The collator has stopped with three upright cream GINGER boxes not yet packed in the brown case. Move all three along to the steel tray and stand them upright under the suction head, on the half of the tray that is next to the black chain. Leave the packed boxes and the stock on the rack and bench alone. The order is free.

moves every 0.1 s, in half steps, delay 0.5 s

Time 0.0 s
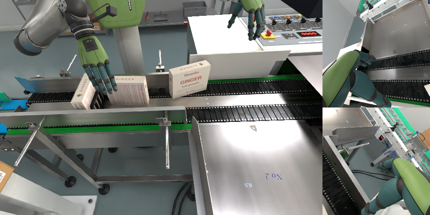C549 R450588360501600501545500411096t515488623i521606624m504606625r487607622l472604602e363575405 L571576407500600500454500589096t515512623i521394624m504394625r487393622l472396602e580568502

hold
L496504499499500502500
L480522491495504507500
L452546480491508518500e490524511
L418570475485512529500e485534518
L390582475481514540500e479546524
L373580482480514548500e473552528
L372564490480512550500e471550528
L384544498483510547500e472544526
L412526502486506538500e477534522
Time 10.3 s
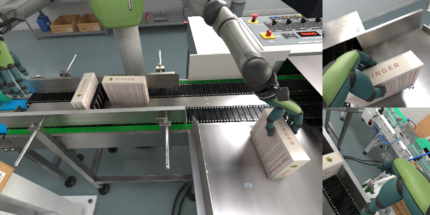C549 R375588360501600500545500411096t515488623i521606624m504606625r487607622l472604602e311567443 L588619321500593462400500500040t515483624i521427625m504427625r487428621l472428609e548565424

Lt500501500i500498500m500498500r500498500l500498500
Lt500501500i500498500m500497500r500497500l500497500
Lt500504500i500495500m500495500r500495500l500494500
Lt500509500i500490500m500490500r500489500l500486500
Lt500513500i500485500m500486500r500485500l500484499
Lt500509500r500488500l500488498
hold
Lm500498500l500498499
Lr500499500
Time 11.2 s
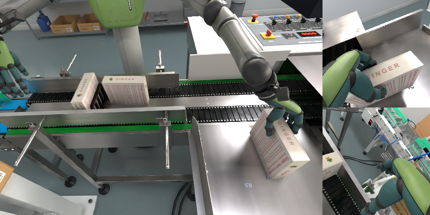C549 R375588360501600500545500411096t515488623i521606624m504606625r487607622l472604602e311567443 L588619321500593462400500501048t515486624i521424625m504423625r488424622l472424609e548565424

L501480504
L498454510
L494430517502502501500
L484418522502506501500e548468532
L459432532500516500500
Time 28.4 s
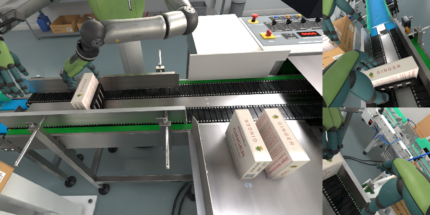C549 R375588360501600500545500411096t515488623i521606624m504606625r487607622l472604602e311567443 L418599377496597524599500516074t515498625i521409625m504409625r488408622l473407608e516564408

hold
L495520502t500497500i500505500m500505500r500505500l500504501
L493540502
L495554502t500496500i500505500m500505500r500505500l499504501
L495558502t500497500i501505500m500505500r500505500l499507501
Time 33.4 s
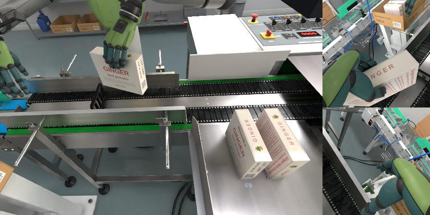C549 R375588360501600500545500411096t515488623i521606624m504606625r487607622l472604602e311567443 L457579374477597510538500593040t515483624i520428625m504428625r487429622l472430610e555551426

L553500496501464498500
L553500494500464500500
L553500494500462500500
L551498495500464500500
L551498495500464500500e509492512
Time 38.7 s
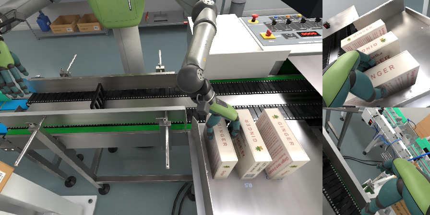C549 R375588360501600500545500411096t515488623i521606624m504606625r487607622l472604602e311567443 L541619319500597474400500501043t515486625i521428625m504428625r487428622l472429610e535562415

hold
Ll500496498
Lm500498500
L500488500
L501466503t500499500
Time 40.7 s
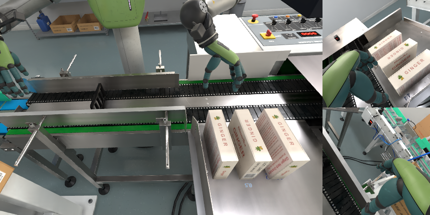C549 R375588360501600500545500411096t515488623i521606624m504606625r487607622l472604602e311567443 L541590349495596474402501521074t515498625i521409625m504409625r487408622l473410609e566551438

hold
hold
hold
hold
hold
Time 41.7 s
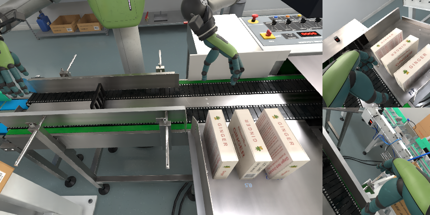C549 R375588360501600500545500411096t515488623i521606624m504606625r487607622l472604602e311567443 L541589354493597475403500526074t515498625i521409625m504409625r487408622l473410609e569550442

done
